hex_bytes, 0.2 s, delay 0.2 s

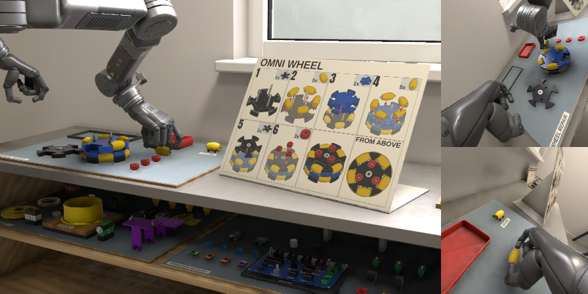R -149 341 1456, 10 98 15, 92 -3 -40, 20, tips 17 23 106, 17 71 108, 6 45 62, -10 43 56, -22 42 51. L -514 225 1516, 0 100 0, -85 0 -53, 14, tips 18 -27 107, 17 -67 108, 7 -44 74, -10 -40 66, -21 -39 59. Base. Camera 361, 0 22 98, 100 1 0

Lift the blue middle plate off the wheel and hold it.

8018007F5800800800BAB7F37EF8007FA8138008007F38498017F18407FC7ED819800800800800800800DB3800800800800800800800800800800800800800800800800800800
